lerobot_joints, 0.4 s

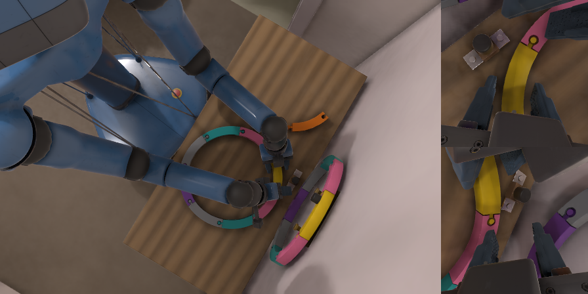R joints -22 24 81 9 -69 -116, 653 49 75, 49 36 -79, 51 62 60, 47. L joints -5 13 94 14 -81 -36, 599 111 34, 40 -29 -87, -66 -75 -6, 47. Torso joints 656. Base. Camera 461 -7 1462, -3 4 -100, 79 61 0
{"right_j1.pos": -21.9, "right_j2.pos": 24.1, "right_j3.pos": 81.1, "right_j4.pos": 9.1, "right_j5.pos": -68.7, "right_j6.pos": -116.2, "right_grip.pos": 50, "left_j1.pos": -5.4, "left_j2.pos": 12.8, "left_j3.pos": 93.5, "left_j4.pos": 14.5, "left_j5.pos": -80.7, "left_j6.pos": -36.0, "left_grip.pos": 50, "t1.pos": 656.5, "forward.pos": 0.0, "left.pos": 0.0, "turn_left.pos": 0.0}

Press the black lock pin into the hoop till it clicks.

{"right_j1.pos": -30.7, "right_j2.pos": 23.6, "right_j3.pos": 79.3, "right_j4.pos": -10.7, "right_j5.pos": -61.2, "right_j6.pos": -130.7, "right_grip.pos": 50, "left_j1.pos": 2.0, "left_j2.pos": 8.4, "left_j3.pos": 105.5, "left_j4.pos": 20.5, "left_j5.pos": -87.4, "left_j6.pos": -40.6, "left_grip.pos": 50, "t1.pos": 656.5, "forward.pos": 0.1, "left.pos": 0.0, "turn_left.pos": 0.0}
